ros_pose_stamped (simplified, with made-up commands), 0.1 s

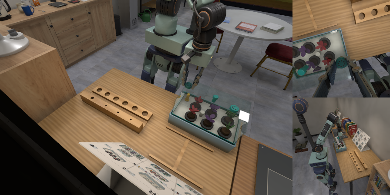R 299 336 218, -7 -2 -100, 14 -99 1, 32. Camera 812 505 644, -53 -43 -73, -65 76 3
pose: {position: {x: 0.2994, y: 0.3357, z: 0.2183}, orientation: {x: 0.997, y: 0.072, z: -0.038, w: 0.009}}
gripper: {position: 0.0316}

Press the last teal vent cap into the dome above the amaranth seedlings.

pose: {position: {x: 0.2987, y: 0.3679, z: 0.2143}, orientation: {x: 0.997, y: 0.072, z: -0.035, w: 0.004}}
gripper: {position: 0.0198}
